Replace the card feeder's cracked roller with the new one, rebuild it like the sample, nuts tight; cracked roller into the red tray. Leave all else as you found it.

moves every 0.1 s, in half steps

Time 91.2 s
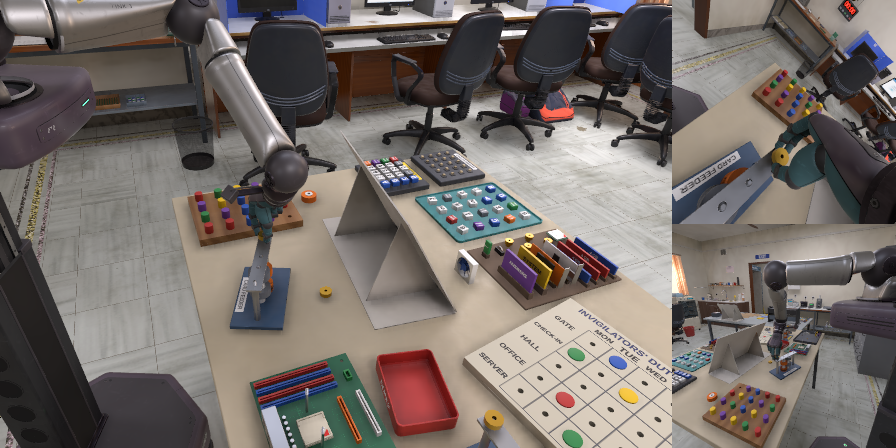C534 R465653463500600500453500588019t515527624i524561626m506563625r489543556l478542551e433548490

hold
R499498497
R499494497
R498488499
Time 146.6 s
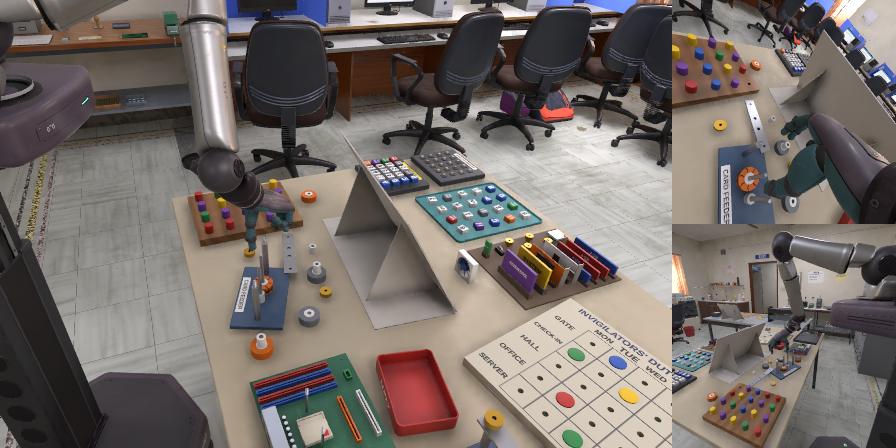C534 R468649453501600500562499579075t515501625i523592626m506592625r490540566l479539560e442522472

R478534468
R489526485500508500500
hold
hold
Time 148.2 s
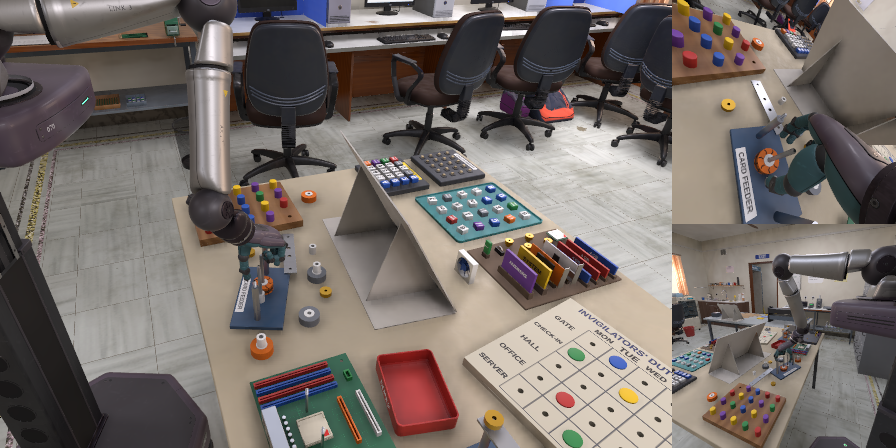C534 R465667449500600500567500574060t515508625i523585626m506582625r490540566l479539560e446539468

R498562499t500504500i500496500m500495500
R497550497t500504500i500496500m500495500
R499534497t500504500i500496500m500495500
Rt500504500i500495500m500495500
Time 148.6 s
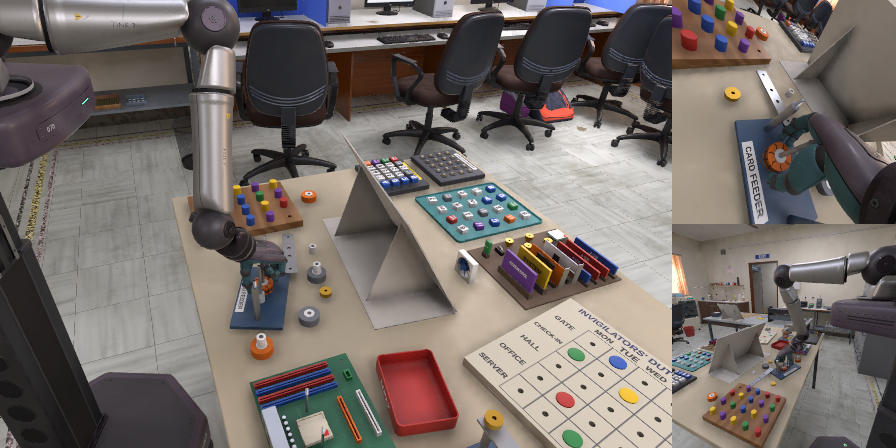C534 R465676449500600500567500574050t515513625i523580626m506576625r490540566l479539560e446547466

R498506499t500504500i500495500m500495500
Rt500504500i500494500m500495500
Rt500504500i500494500m500495500
Rt500505500i500494500m500501500
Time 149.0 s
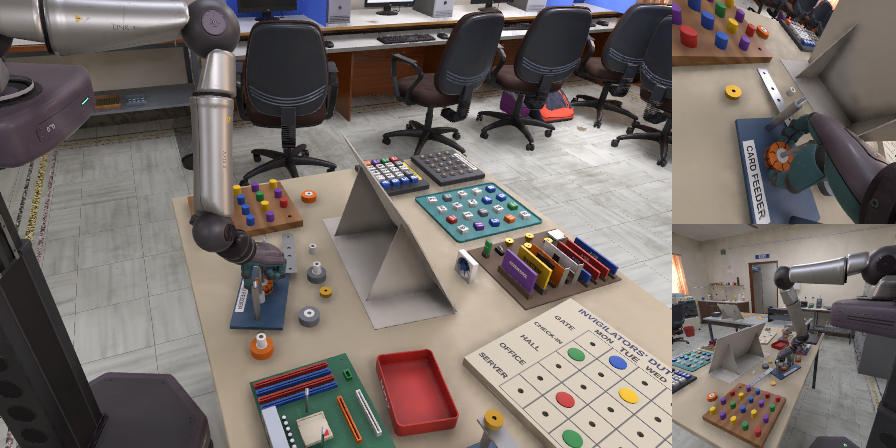C534 R465677449500600500567500574040t515517625i523573626m506571626r490540566l479539560e446548466

Rt500500499i500494500m500501500
Rt500503499i500498499m500497499
Rt501508499i500496499m500494499r500500499l500500498
Rt501510499r500500497
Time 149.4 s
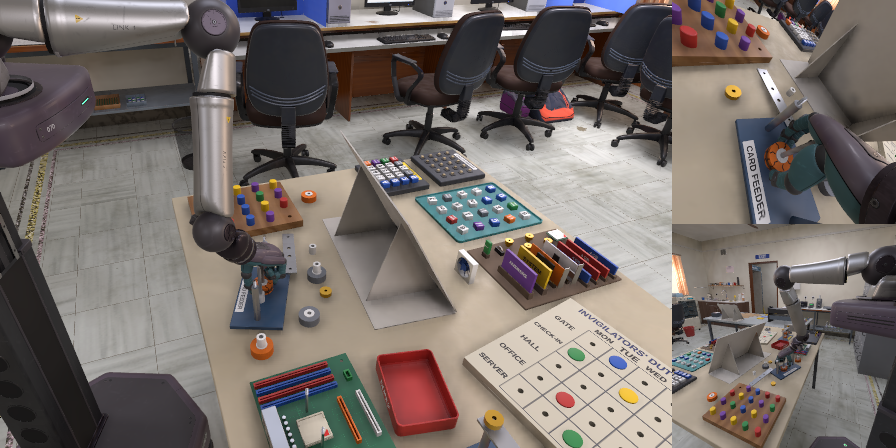C534 R465677450500600500567500574038t515518624i524571626m506571625r490540566l479539559e446548466

Rt501511499i499495499l501500497
R496490499i499494499m500495499r500500497
R496480499m500494498r500500497l501501498e496488511
R498458499l500500498
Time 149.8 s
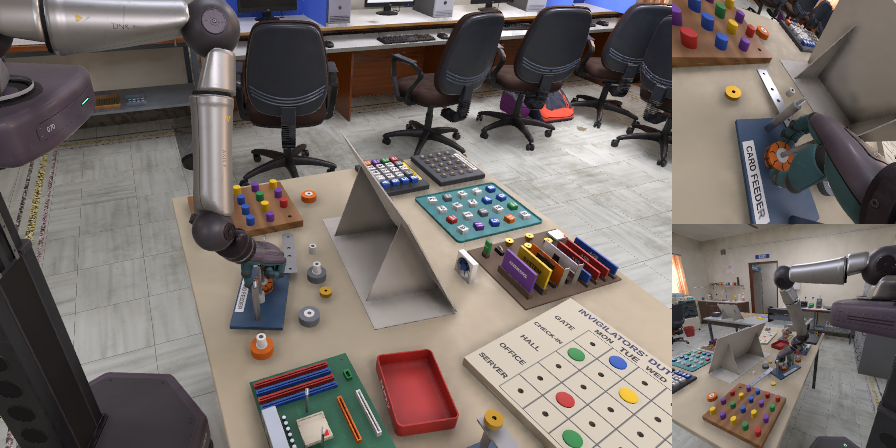C534 R465676449500600500567500574037t515519624i524571626m506571626r490540562l479540556e446547467

R498436499r500500497l500500498
R499416497t501512498i499493498l500500498
R497406497r500501497l500501498
R496406499m500494498l500501498
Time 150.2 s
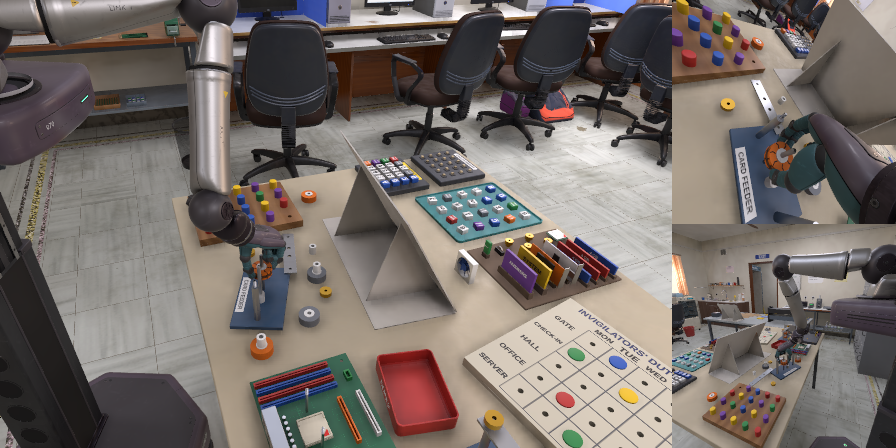C534 R465664449500600500567500574037t515519624i523571625m506571625r490540559l479540554e445536469

R496414499t502512498r500501498l500501498e483422511
R498434499l500501498e484442509
R499456497r500501499e488462510
R499476497e494480504
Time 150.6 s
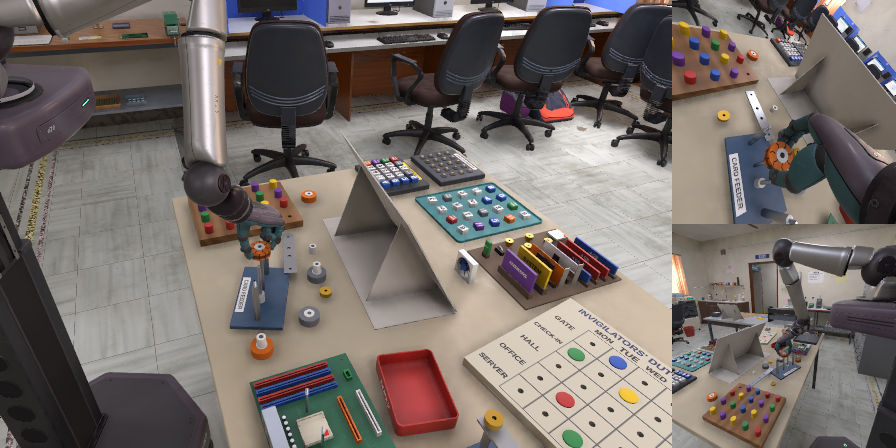C534 R465652450500600500567500574037t516519624i523571625m506570625r490541557l478541551e443525471

R499490497e498492499
Rt500513498r499501499
hold
hold
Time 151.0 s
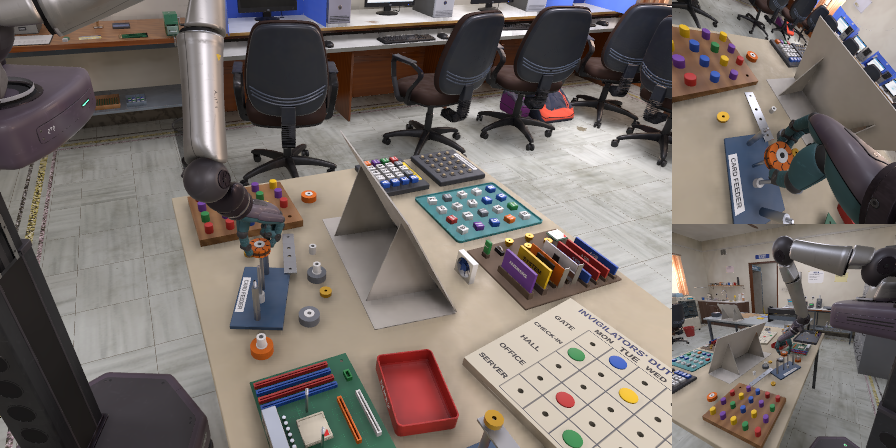C534 R465651449500600500567500574037t515519624i523571625m506570625r490543556l478542551e443524470

hold
R498498499
hold
R499496497e494498504
Re493500502
Re490500505
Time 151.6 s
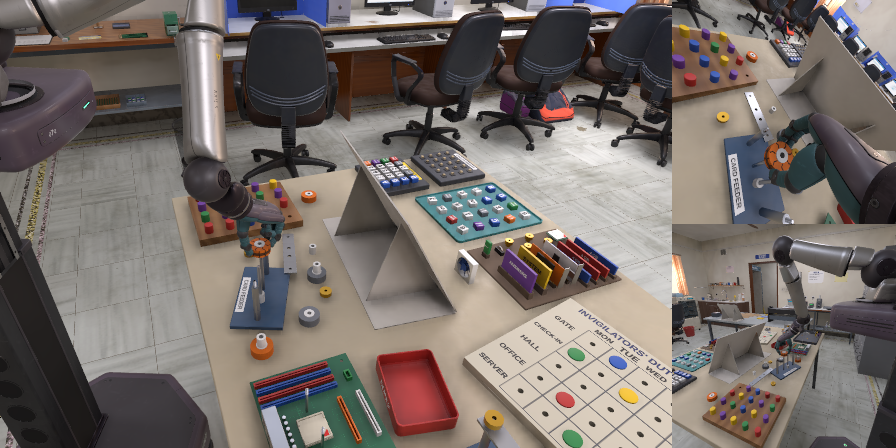C534 R465651449500600500567500574037t515519624i523571625m506570625r490543556l478542551e442524471

Re488500504
Re483502504
Re481502504
Re480502503
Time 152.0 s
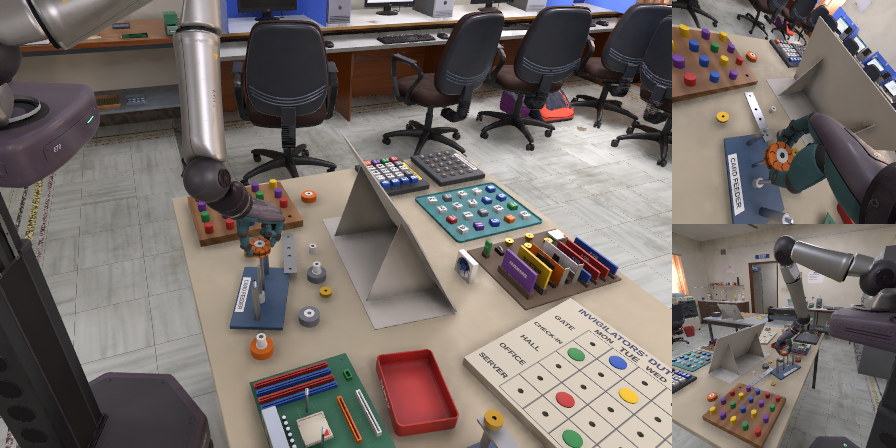C534 R465650449500600500567500574037t515519624i523571625m506570625r490543556l478542551e440525471

Re480500501
R498498499e478502500
Re478502500
R498500499e480504501
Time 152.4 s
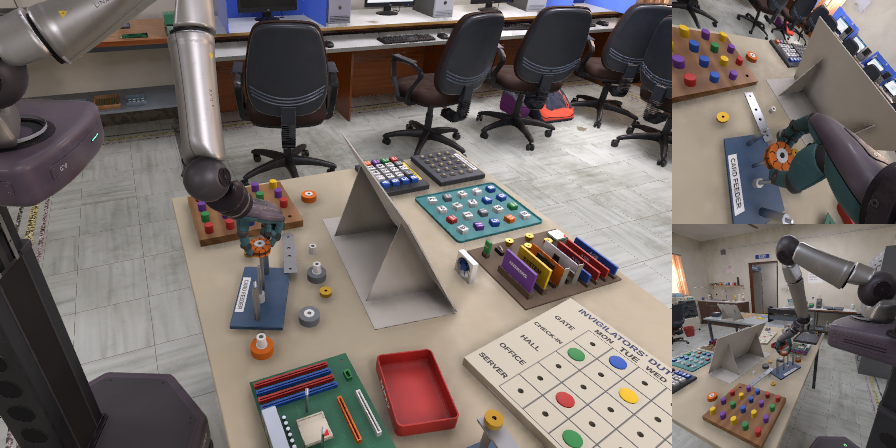C534 R465650450500600500567500574037t515519624i523571625m506570625r490543556l478542551e436525471

Re483504500
hold
Re491502501
hold
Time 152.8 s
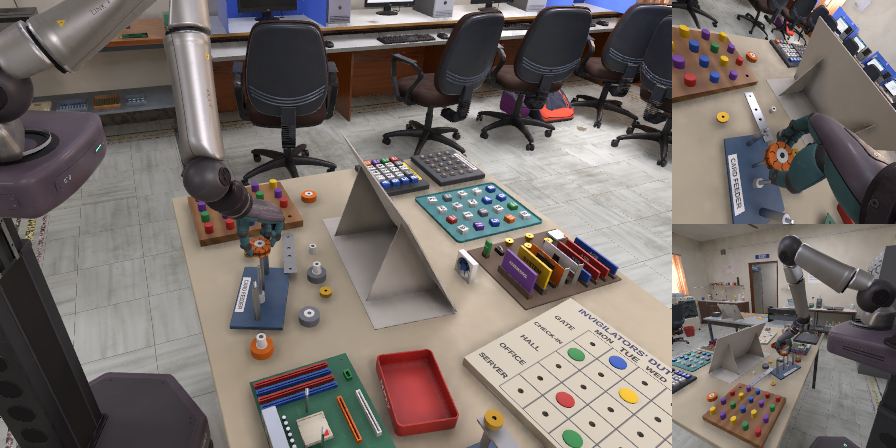C534 R465650450500600500567500574037t515519624i523571625m506570625r490543556l478542551e434526471

hold
hold
hold
R506490489500508500500
R519482479500518500500
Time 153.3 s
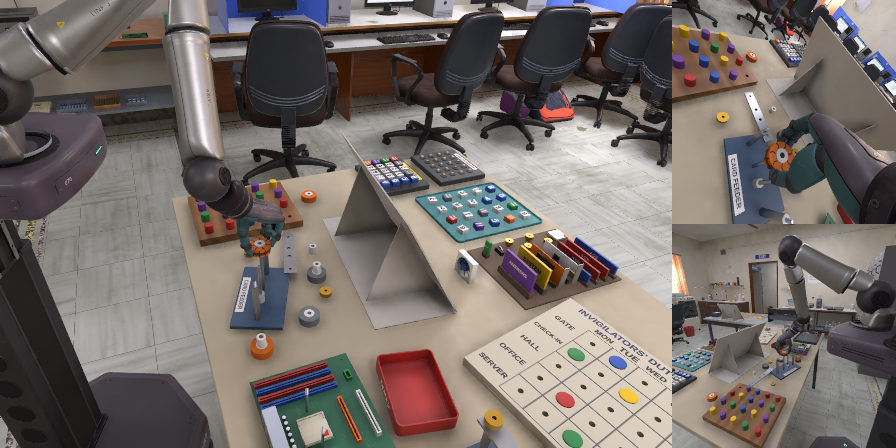C534 R465650449500600500567500574037t515519624i523571625m506570625r490543556l478542551e433525471

R542480458500530500500
R563486440500538500500
R580492423500544500500
R589496416500546500500
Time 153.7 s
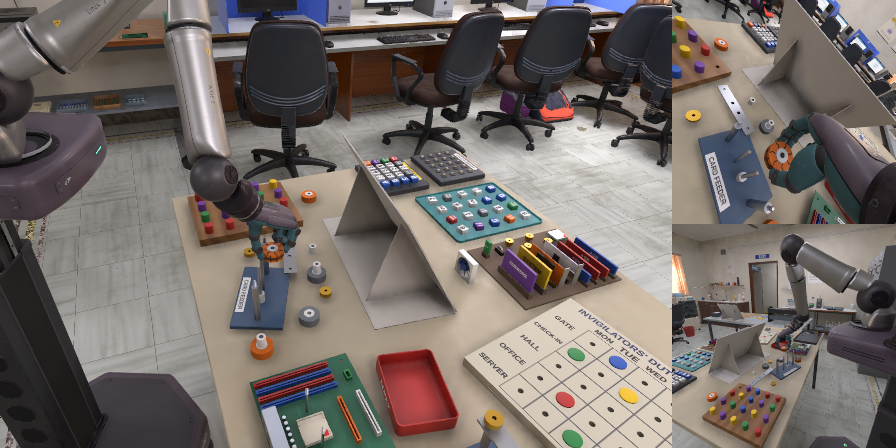C534 R475648441500600500581500559037t515519624i523571625m506570625r490543556l478542551e435524467

R593498411498546499500e526518465
R596498410498546499500t499514497m500494498e528526466
R596498410499546497500t499515497m500493498e528528466
R598498411501546498500e527528461
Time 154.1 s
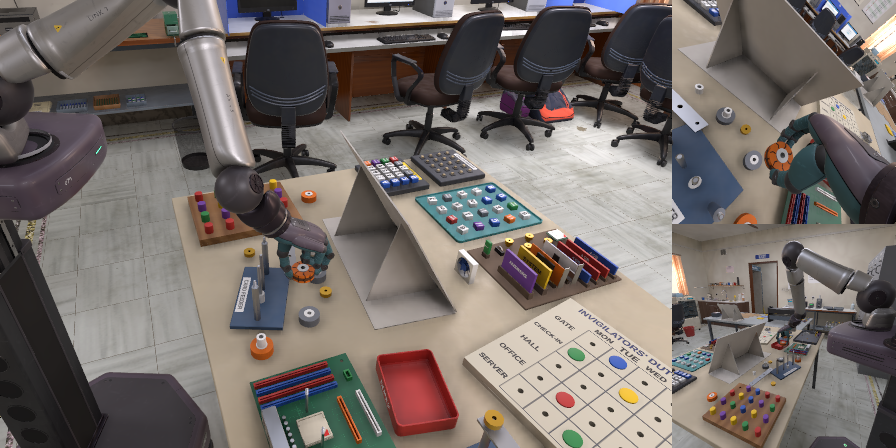C534 R491648426499600500594501535036t514519624i523571625m506570625r490543556l478542551e439528461

R596498410501546498500t501514497e527528457
R597498408498546499500e526532459
R597498408498546499500e526536459
R598498411499546497500
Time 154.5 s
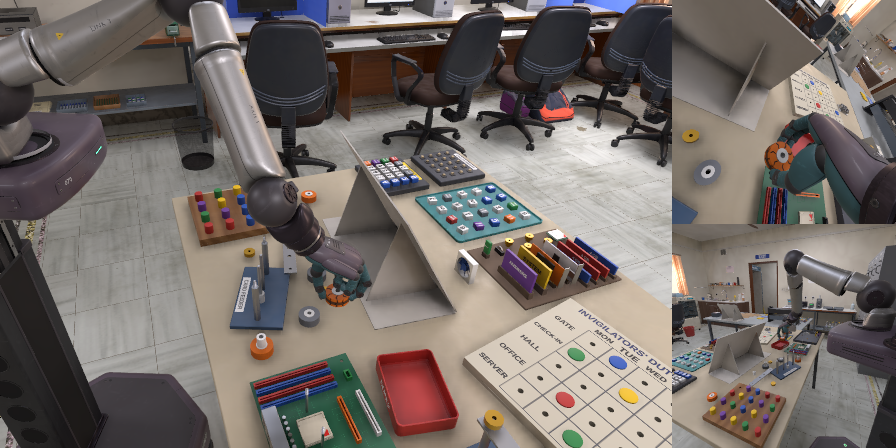C534 R508648410499600500600501508036t514519624i523571625m506570625r490543556l478542551e444533453

R598496411499546497500
R598496411499546497500
R596498410498546499500
R596500410498546499500
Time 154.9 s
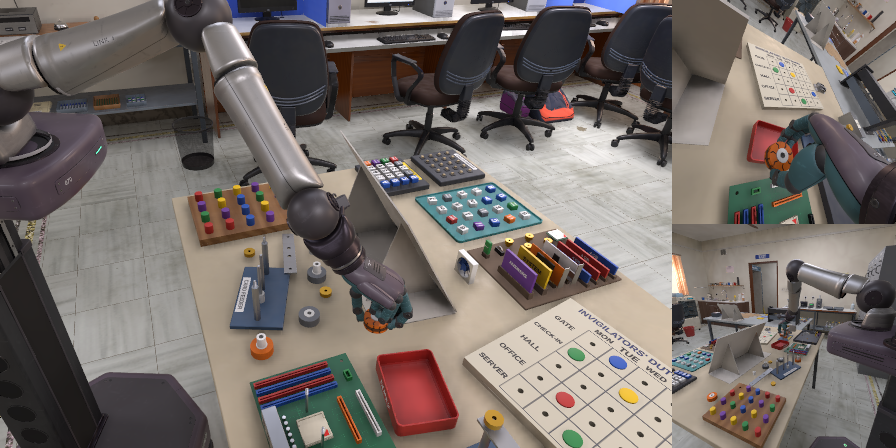C534 R525647395499600500598501481036t514519624i523571625m506570625r490543556l478542551e448541445

R595512414499548497500
R587530422499546497500
R565558441499540497500
R539576464500530500500
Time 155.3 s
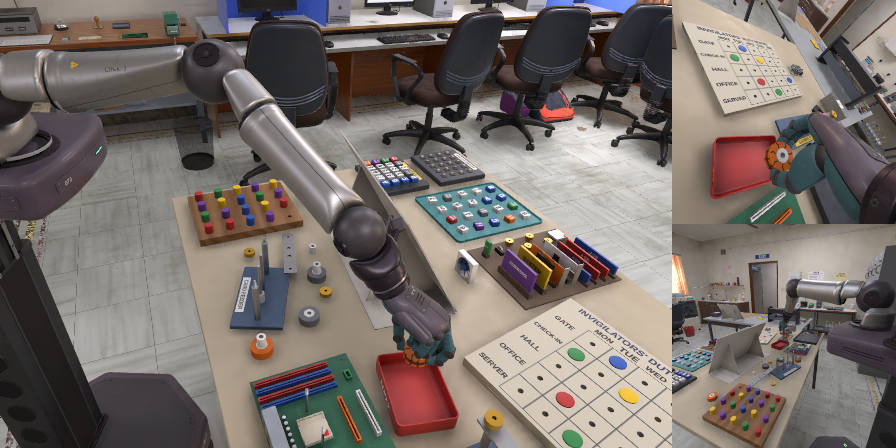C534 R541651381500600500590500456036t514519624i523571625m506570625r490543556l478542551e452561440

R516576485500518500500
R504560495
R498540499t502514498
R498524499
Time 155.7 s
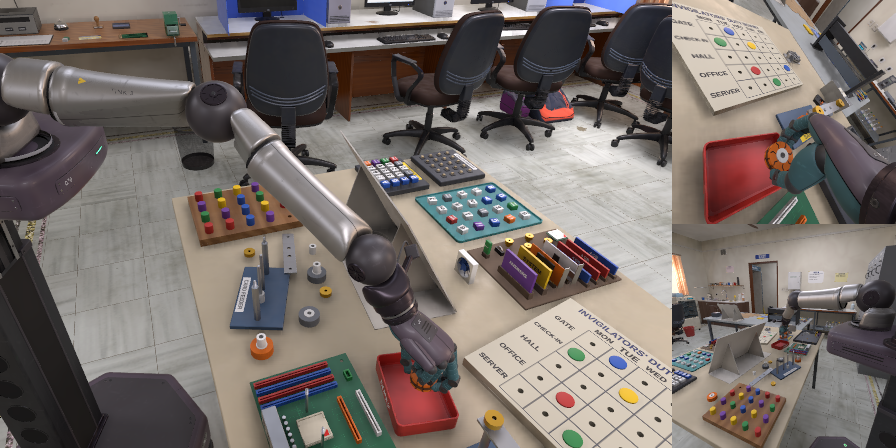C534 R543663379500600500586500449036t514519624i523571625m506570625r490543556l478542551e452574437

hold
R497504501
hold
hold
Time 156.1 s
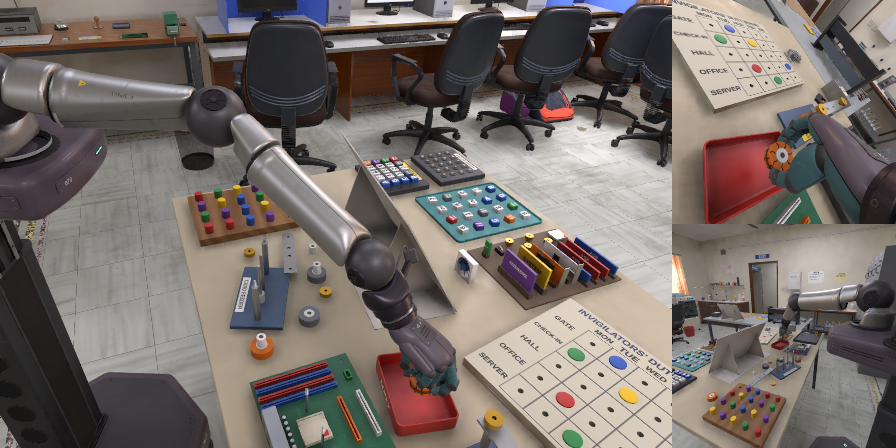C534 R543665379500600500586500449036t515519624i523571625m506570625r490543556l478542551e452575437

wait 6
R496498500
hold
hold
hold
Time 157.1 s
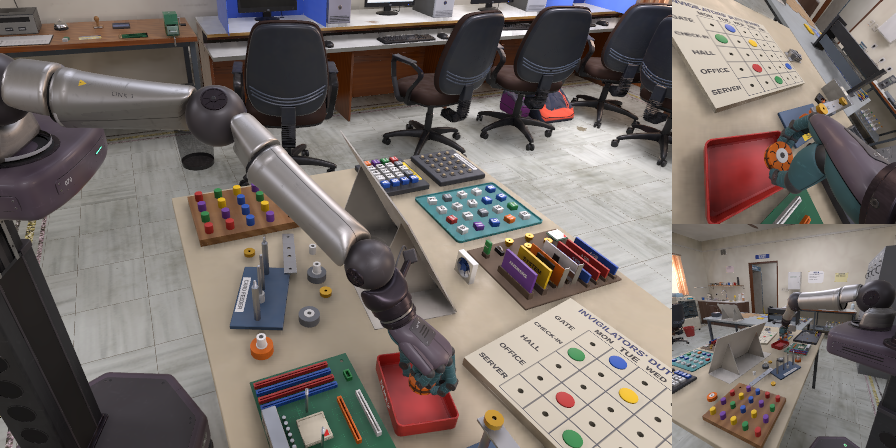C534 R543665379500600500586500449036t515519624i523571625m506570625r490543556l478542551e452575437

R497494501500494500500
R497496503500490500500
R496514500500486500500
R496538500501486498500
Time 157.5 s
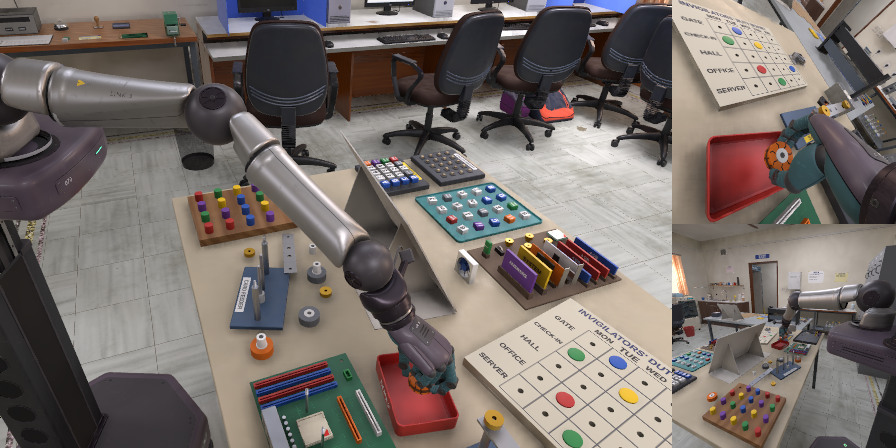C534 R543666380500600500589500454036t515519624i523571625m506570625r490543556l478542551e452574437

R496552499
R497554501
R497552501500498500500
R497548501
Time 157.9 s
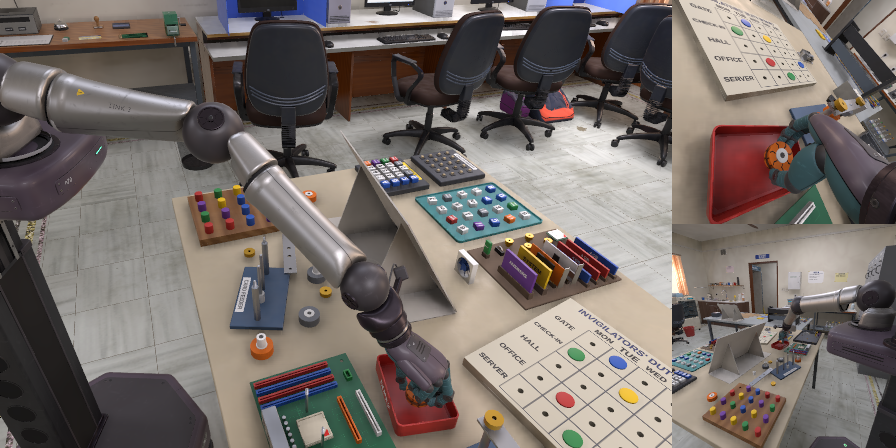C534 R543675380500600500590500457036t515519624i523571625m506570625r490543556l478542551e451580433

R496536499
R496524499
hold
hold
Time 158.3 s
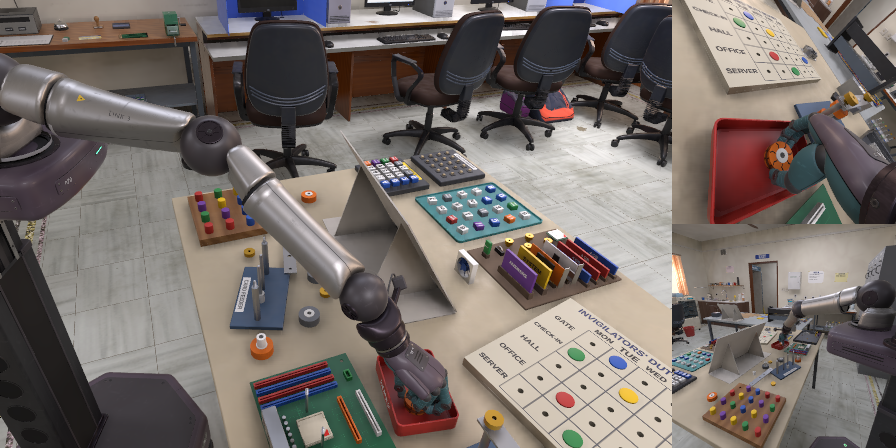C534 R543679380500600500590500457036t515519624i523571625m506570625r490543556l478542551e450585430

hold
Rt500511498i500495499m500495498
R498496499t500504500i500498500m500498500
Rt500499500i500501500m500501500
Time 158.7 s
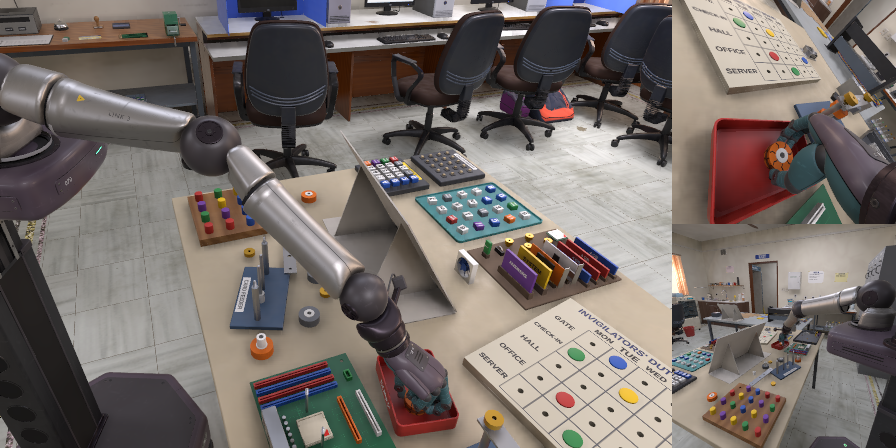C534 R543679380500600500590500457038t515518625i524571625m506571625r490543556l478542551e450585430

Rt500497500i500503500m500503500
Rt500495500i500505500m500505500
Rt500495500i500507500m500508500r500500503l500499504
Rt500498500m500506500r500499504l500499503
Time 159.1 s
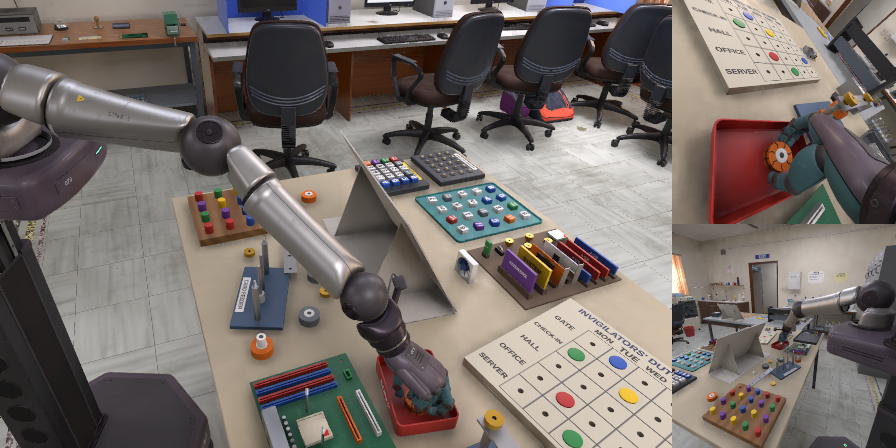C534 R543679380500600500590500457049t515513625i524577625m507578625r490542558l478541553e450585430

Rr500498507l501498506
Rt500501500r500499504l500499503
Rr500501503l500500503
R497494501r500500502l500500502
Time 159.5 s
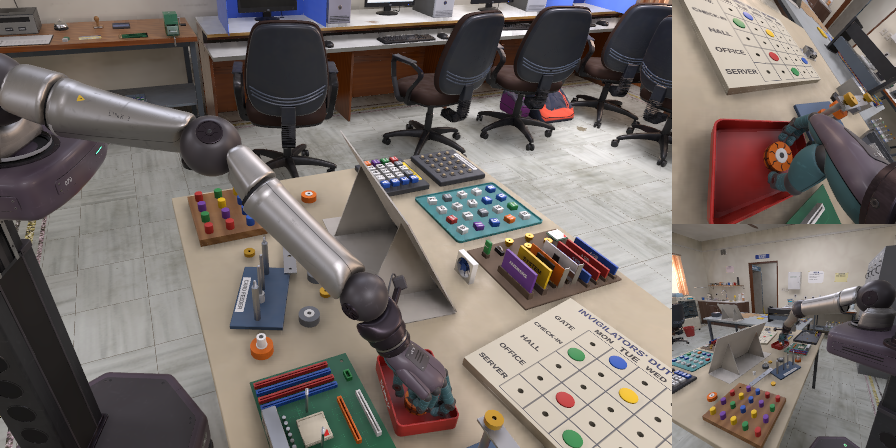C534 R543679380500600500590500457050t515514624i524579625m507579625r490542563l478540557e450585430

R497482501r500500502e500486500
R497464501e500468500
R496446500r500499501l501500501e502450501
R496436500r500499501e501442503
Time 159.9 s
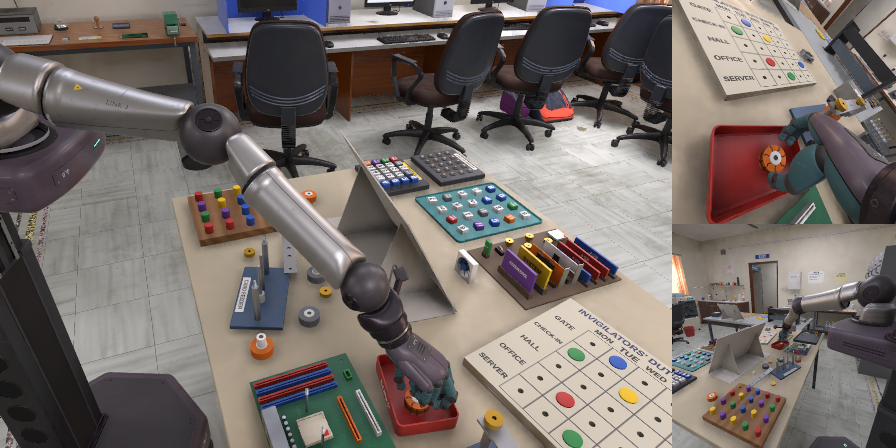C534 R543673380500600500590500457050t515514624i524579625m507579625r490541565l478539559e451580431

R496438500e500444500
R497440501r500500501e500446500
R496446499e499452497
R498446499e499452497
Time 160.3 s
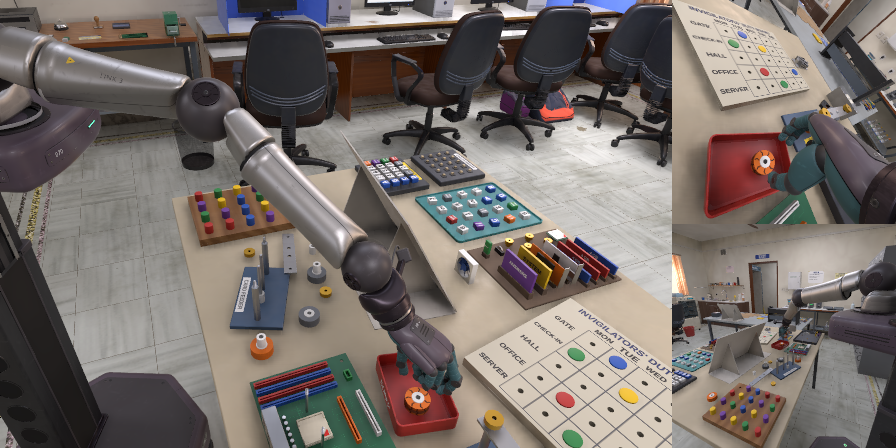C534 R543663380500600500590500457050t515514624i524579625m507579625r490540566l479539559e451570431

R498454499e498458495
R497468501e497470492
R496484500e496488494
Re497498497
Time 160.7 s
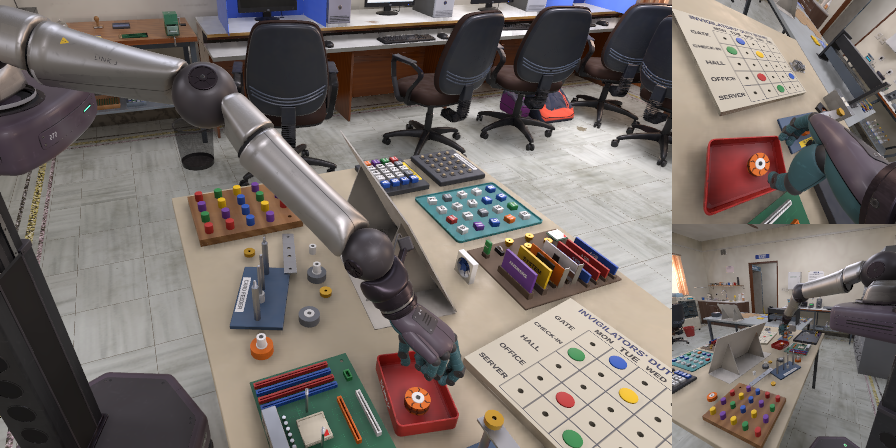C534 R543658380500600500590500457050t515514624i524579625m507579625r490540566l479540559e451564430

hold
R498496499
hold
hold
R485492507500496500500t500496500i500504500m500504500
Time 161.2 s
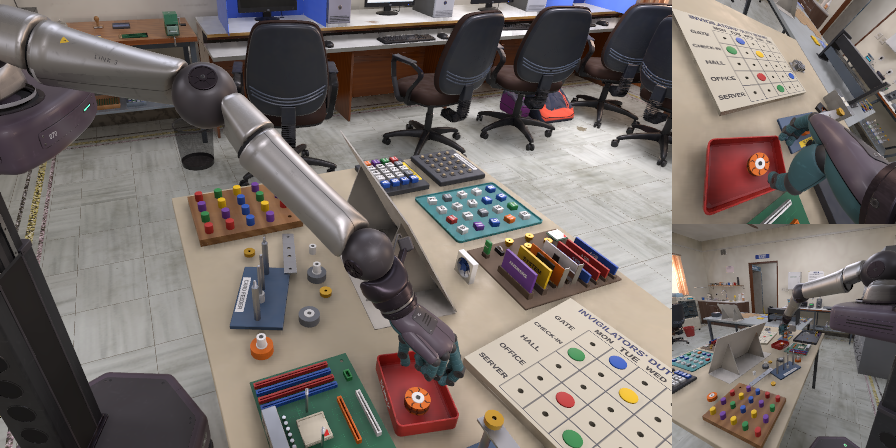C534 R543658380500600500590500457050t515514625i524579625m507580625r490540566l479540559e450564430

R468486518500492500500
R446478535500484500500
R428474550500478500500
R412472563500474500500e506380530
